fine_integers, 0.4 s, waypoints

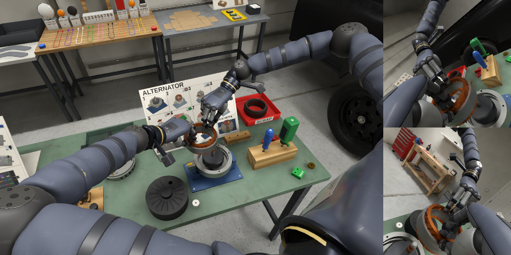R 522 -51 247, -4 37 -93, -12 92 37, 3, tips 14 37 122, 23 55 125, 7 56 126, -10 42 56, -22 41 51. L 507 55 247, 6 -37 -93, -12 92 -37, 4, tips 13 -40 122, 22 -58 125, 5 -60 125, -10 -43 56, -22 -41 51. Base. Camera 103 311 804, 58 -39 -71, -59 -80 -4
52219,-5080,24714,1945,-30643,-5887,286,1442,3737,12193,2307,5477,12528,688,5569,12627,-1028,4193,5616,-2172,4143,5125,50687,5493,24685,-2051,30436,-5897,391,1284,-3997,12220,2192,-5816,12517,496,-5960,12482,-1021,-4255,5616,-2166,-4141,5093,0,0,0

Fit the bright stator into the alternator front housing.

49948,-9048,22306,2733,-30413,-5954,0,2362,7932,9419,1781,2817,11014,367,2937,10816,-1048,4212,5575,-2100,4058,5209,47957,1437,22245,-2583,30256,-6164,0,1991,-8191,9323,1888,-3347,11242,509,-3743,11099,-1059,-4208,5571,-2103,-4090,5156,-4,0,4
